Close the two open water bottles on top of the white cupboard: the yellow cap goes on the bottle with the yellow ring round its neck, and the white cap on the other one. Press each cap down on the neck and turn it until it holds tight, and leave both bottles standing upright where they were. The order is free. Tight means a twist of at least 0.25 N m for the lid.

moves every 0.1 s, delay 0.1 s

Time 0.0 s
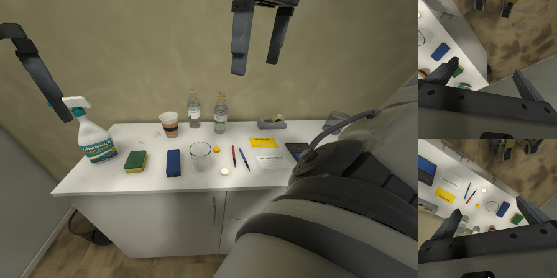C537 R521514325500600500431500428110e584482299 L443522285500600500431500427110e411481222

hold
R500500501
R502499504500501502500
R505498509500503504500
R508498514500505506500
R511498520501507508500
R514498526500509510500
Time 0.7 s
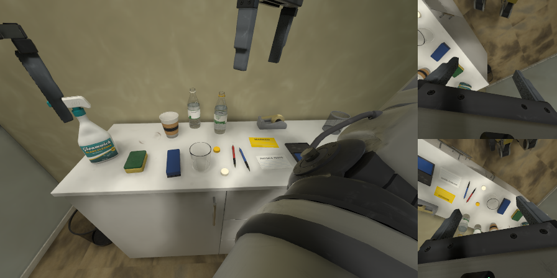C537 R523513329494600500428496431110e586485300 L443522285500600500431500427110e411481222

R517500531500510512500e514523507
R519504536499511513500
R521509540498512513500
R521515543497512512500e510535516
R520521545496512511500e506538521
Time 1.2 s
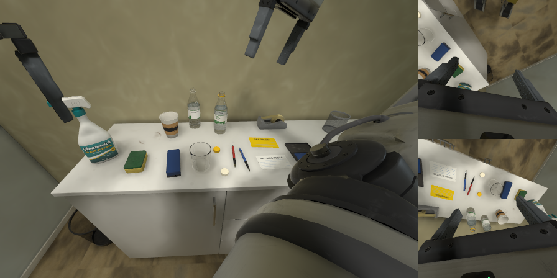C537 R533514347472596502419477447110e594500305 L443522285500600500431500427110e411481222

R516527546495512510500e502539523
R510533546494512509500e496539526
R503537545494511506500e490535527
R495540544494509503500e484531529
R488540541494507500500e478527531
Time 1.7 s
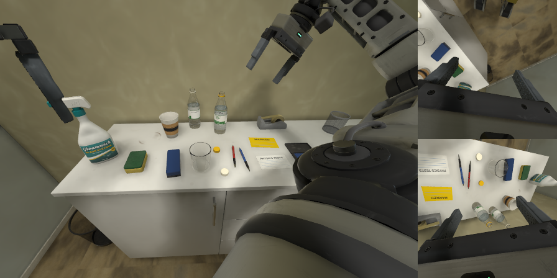C537 R540530372454589501415457468110e593521318 L443522285500600500431500427110e411481221

R482537538495505498500e474520531
R477533535496505495500e468516529
R474527532498504492500e466508528 Le500499499
R474520529500503490500e464500523
R474512529502503489500e463494521
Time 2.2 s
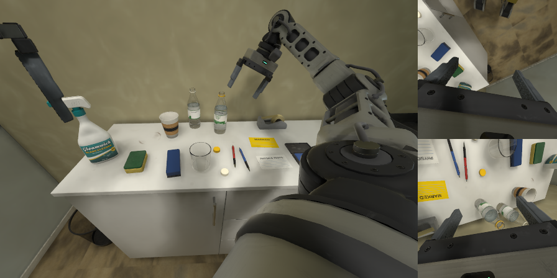C537 R531549392459591496411459481110e579531334 L444522285500600500431500427110e411481221

R476505525504503488500e465488519
R481498522506503487500e469487513
R485491520507503488500e471483511
R489487517507503489500e475482508
R493485515507503490500e479483505
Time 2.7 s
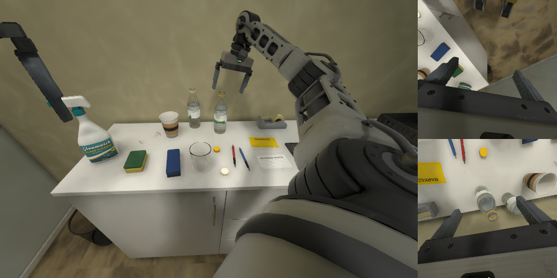C537 R518550406482598506403484485110e558523345 L444522285500600500431500427110e411480221

R496485512507503491500e483486503
R497485510506503493500e486488501
R498487507504502495500e489490500
R499491504503501497500
R500496502502501498500
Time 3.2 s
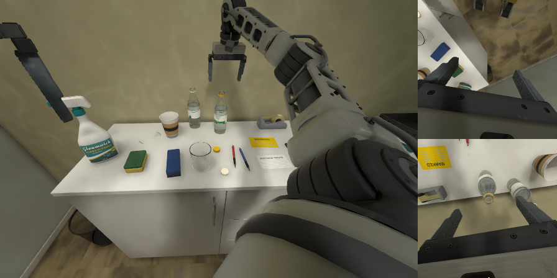C537 R517542412496599516401498488110e551517346 L443522285500600500431500427110e411480221

R500499501
hold
hold
R499504505500500500460 L501500502499498499500
R498508510500500500460 L502500505497495497500
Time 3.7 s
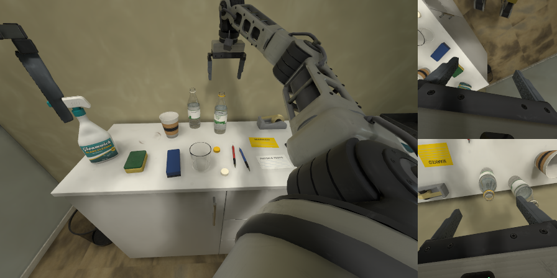C537 R517541412498598517401500489110e550516346 L443522285500600500431500427110e411480221

R496516513500500500460 L503500511494490493500
R496523513 L505500516492485489500
R498528509 L507500521491481486500
R499529504 L508500525491478484500
R500524501 L509499528492477482500
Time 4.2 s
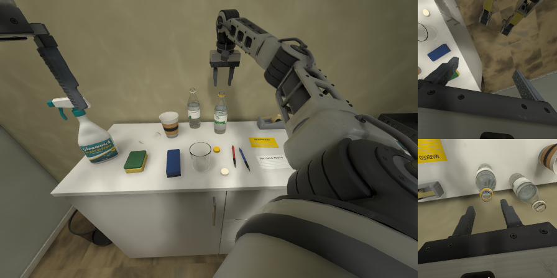C537 R515553418498598517401500489052e547521347 L446522293521597489453500412110e414486233

R501518500 L510500530494476480500
R500510499 L510502531496476480500
R500504499500500500460 L509505532498476480500
R500501500500500500460 L509511532500476479500e486519502
R500500500500500500463 L507516532501476479500
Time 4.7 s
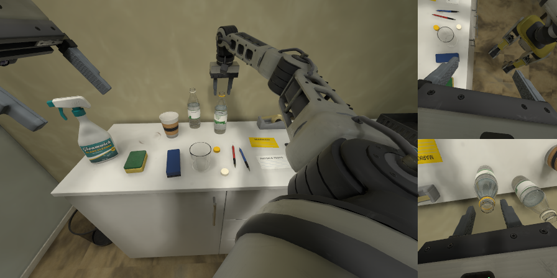C537 R515560418498598517401500489037e549523347 L452523309555583496493500400110e413495241

L507523533503476480500
L507529534506476480500
R500497500 L507532534508476480500
R500494500 L506533534509476481500
R498487499 L505534533511476482500
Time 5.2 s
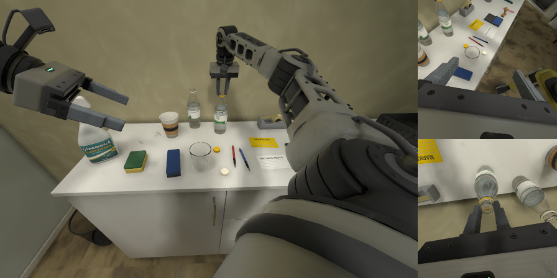C537 R516560418499598517401500489026e549523347 L456537327577555532538500408110e402510239

R496481496500499500500 L504533533513476483500
R491475490500497500500 L503532533515476485500
R485472483500495501500 L503531531515476487500
R475472474501493501500 L503526526515478489500
R469474466501491500500 L502520521514482491500
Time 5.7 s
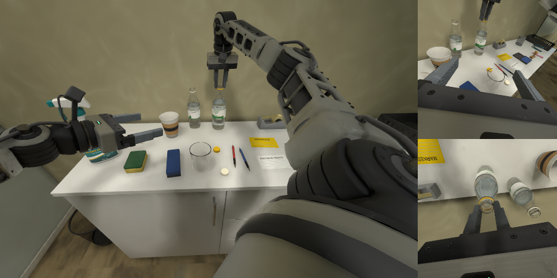C537 R510548413497599517401500484026e548519346 L459556347563516576577499437110e398544238

R464479460500489500500 L501513514510487494500
R461485458499488500500 L499508509506491497500
R460491456499489500500 L500504504504495499500
R459495456500489501500e493495500
R459498455500488500500
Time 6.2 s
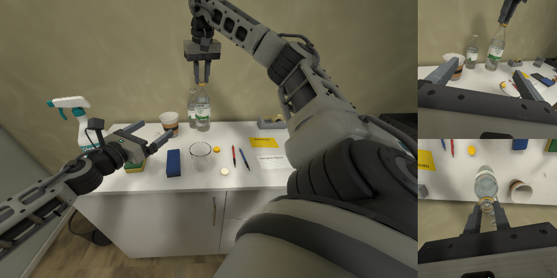C537 R491540393494598516406500466026e547517346 L459562353548500588588500452110e404560238

R459498454500488500500
R459499454500489500500
R461499454499489500500
R466499455499489500500
R471499458500489500500
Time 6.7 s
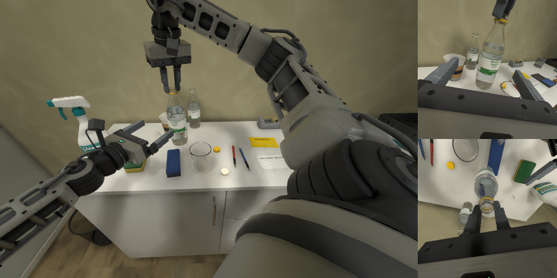C537 R467539366491599514417500444026e536515347 L459562353548500588588500452110e404560238

R478499465500489500500
R484499472500490500500
R489499480500492500500
R493499487500494500500e496497499 L500499500500500500460
R496499493e499496499 L500500500500500500460
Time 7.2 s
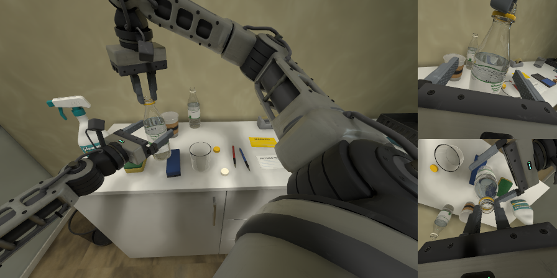C537 R457540351488599513427500431026e530514346 L459562353548500588588500452110e404560238

R498498497 L500500500500500500460
L501500500500500500476
hold
R501499500500500500500
hold
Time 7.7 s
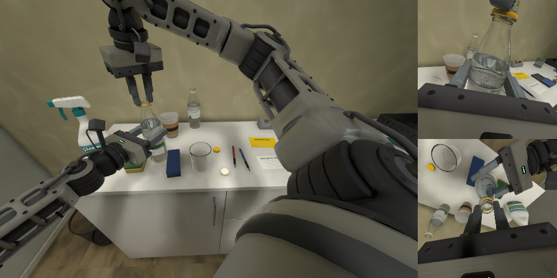C537 R456540349488598513429500429024e529513346 L459562353548500588588500452061e404561239

hold
R501500499500500500528
hold
R500500500
hold
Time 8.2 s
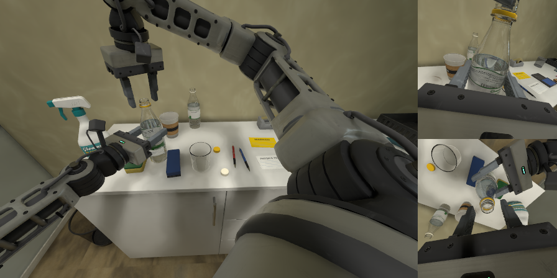C537 R456540349488598513429500429052e529513346 L459562353548500588588500452060e404561238

R500497500
R500492499 L500498500500500500490
R501484501e500484495
R501477503e502476492 L500499499
R502480511499503500500e501481493
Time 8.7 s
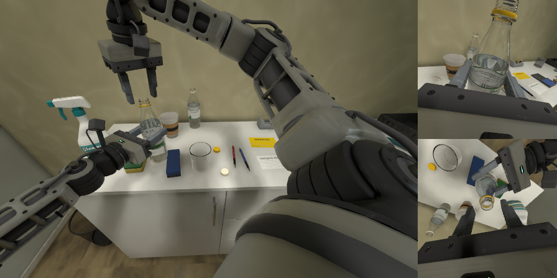C537 R456534350488598512429500429052e529507344 L459562353548500588588500452060e404560238

R505493522499506499500
R509509536498508498500
R513524547498511498500
R520536550498514498500
R527545546497515498500
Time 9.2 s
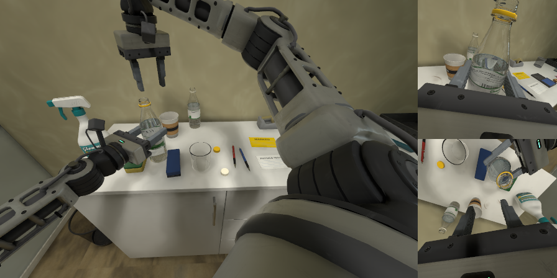C537 R461538367492599511419500441052e531510345 L459562353548500588588500452060e404560238

R534550538497515498500
R540553529497515498500
R545553519497515499500
R551552510497515499500e544519497
R553552500497515499500e547520493
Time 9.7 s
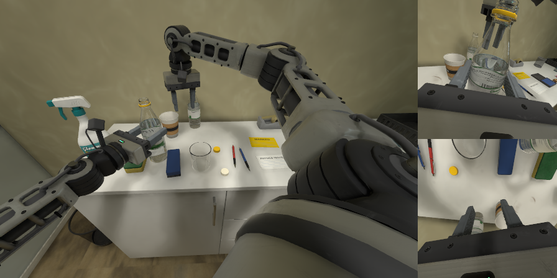C537 R480563383497600506407500464052e544521347 L459562353548500588588500452060e404560238

R553552491497514499500
R547548488497511499500
R536543488498508499500
R523534492499506500500
R512523496499503500500
